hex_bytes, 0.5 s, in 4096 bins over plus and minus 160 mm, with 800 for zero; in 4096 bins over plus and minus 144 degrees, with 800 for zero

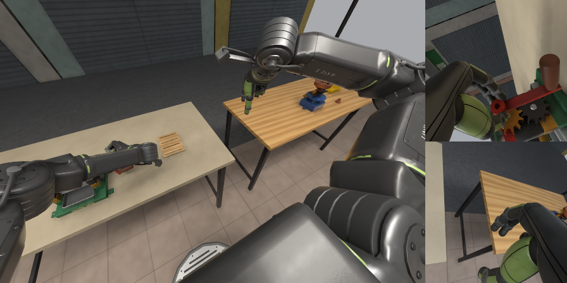R 115 268 421, -1 100 1, 12 -1 99, 58, tips 15 10 124, 24 83 125, 6 83 125, -10 41 66, -21 39 59. L -440 495 345, -84 37 -39, 43 1 -90, 14, tips 15 -31 123, 24 -59 125, 7 -62 124, -10 -43 56, -22 -42 51. Base. Head -28 47. Camera 1424, 0 73 68, 100 0 0

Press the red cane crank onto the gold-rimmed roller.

8047F97FD80080080066E8008008008008008008008008008008008008008008008577F581F7FE7F67FCFEA800800800800800800800800800800800800800800800800800800800800
